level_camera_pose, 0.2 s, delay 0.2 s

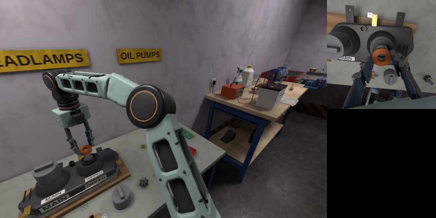R -339 380 417, 0 100 0, 52 0 86, 45. Base. Camera 593, 0 44 90, 100 0 0
R415595354500600500552500586045 B500500500

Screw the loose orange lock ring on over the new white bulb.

R415599355500600501551500586036
